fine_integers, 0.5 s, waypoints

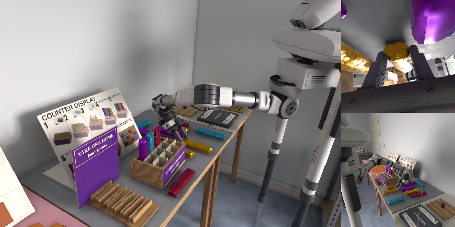R 623 -129 24, -52 42 -74, -63 -78 0, 38. Base. Camera 819 915 633, -11 -91 -40, -99 10 3
62338,-12867,2433,-25733,9030,9884,3849,0,0,0

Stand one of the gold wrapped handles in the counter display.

62539,-12336,7009,-26437,9222,8489,3534,-24,2,7
